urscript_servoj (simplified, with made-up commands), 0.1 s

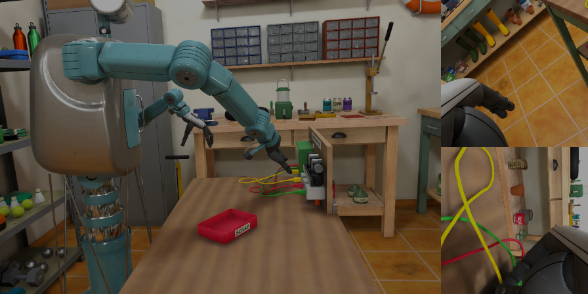R joints 97 21 -133 69 6 3 42, 651 -105 58, 63 -6 -78, 2 100 -6, 0, tips 20 41 123, 17 53 125, 7 44 66. L joints -9 36 2 144 24 -89 28, 339 285 87, -10 0 -99, -99 0 10, 96, tips 15 12 123, 21 -106 124, 4 -106 125. Torso joints 274. Base. Camera 394 -1218 371, 3 98 -20, 100 -4 -6
right: servoj([1.6956, 0.3584, -2.3152, 1.2101, 0.0979, 0.0574, 0.7352])
right: rq_move(255)
right: set_thumb([0.020, 0.041, 0.123])
right: set_index([0.017, 0.053, 0.125])
right: set_middle([0.007, 0.044, 0.066])
left: servoj([-0.1607, 0.6284, 0.0262, 2.5123, 0.4189, -1.5611, 0.4826])
left: rq_move(0)
left: set_thumb([0.015, 0.012, 0.123])
left: set_index([0.021, -0.106, 0.124])
left: set_middle([0.004, -0.106, 0.125])
set_torso([0.274])
set_base([0.000, 0.000, 0.0000])

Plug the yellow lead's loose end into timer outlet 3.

right: servoj([1.6784, 0.3450, -2.3107, 1.1418, 0.0947, 0.0795, 0.7301])
right: set_thumb([0.016, 0.043, 0.122])
right: set_index([0.017, 0.048, 0.123])
right: set_middle([0.007, 0.044, 0.068])
left: servoj([-0.1499, 0.6277, 0.0198, 2.5053, 0.4193, -1.5652, 0.4826])
set_base([0.000, 0.000, -0.0003])
